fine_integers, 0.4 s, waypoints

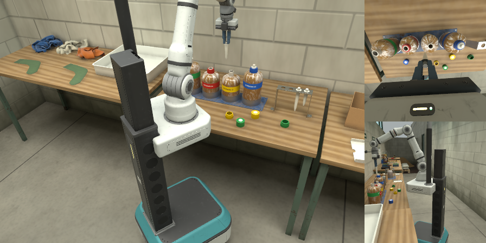R 500 238 370, 1 0 -100, 56 -83 1, 12. Base. Camera -425 -978 966, 36 72 -60, 87 -49 -8
49975,23837,36975,29991,9165,174,1239,0,0,0

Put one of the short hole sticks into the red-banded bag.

45438,31780,33097,30043,9188,154,39,14,0,-4
